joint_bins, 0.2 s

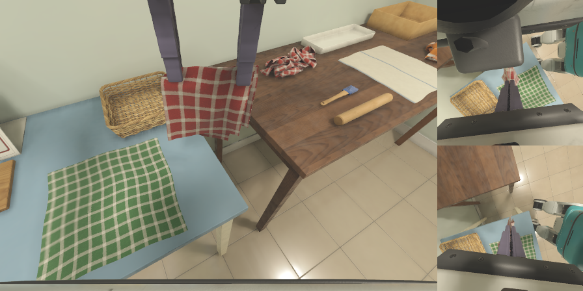R joints 123 16 -95 83 -59 98 156, 436 -43 1121, 0 0 -100, -100 -2 0, 3. L joints 138 18 -114 85 -45 89 149, 434 72 1129, 0 0 -100, -100 -3 0, 2. Torso joints 336. Base. Head 0 52. Camera 145 0 1297, 62 0 -79, 0 -100 0

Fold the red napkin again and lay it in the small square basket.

128 128 128 128 128 128 128 10 128 128 128 128 128 128 128 0 128 129 128 130 128 128
